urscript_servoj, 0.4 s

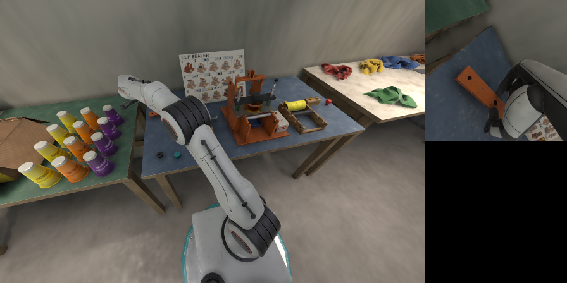R joints -29 42 63 -66 70 21, 780 224 37, -1 -47 -88, 100 -2 0, 16, tips 25 40 155, 25 91 156, 9 64 89, -14 61 79, -31 59 72. Torso joints 265. Base. Head -15 50. Camera 17 138 587, 62 -17 -77, -26 -97 0
servoj([-0.5097, 0.7369, 1.1039, -1.1570, 1.2239, 0.3628])
rq_move(224)
set_thumb([0.025, 0.040, 0.155])
set_index([0.025, 0.091, 0.156])
set_middle([0.009, 0.064, 0.089])
set_ring([-0.014, 0.061, 0.079])
set_little([-0.031, 0.059, 0.072])
set_torso([0.265])
set_base([0.000, 0.000, 0.0000])
set_head([-0.2610, 0.8739])

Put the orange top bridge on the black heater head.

servoj([-0.4764, 0.6106, 1.2050, -1.1386, 1.2175, 0.3180])
rq_move(252)
set_thumb([0.025, 0.053, 0.150])
set_index([0.026, 0.080, 0.152])
set_ring([-0.015, 0.062, 0.079])
set_base([0.000, 0.000, 0.0001])
set_head([-0.2594, 0.8730])
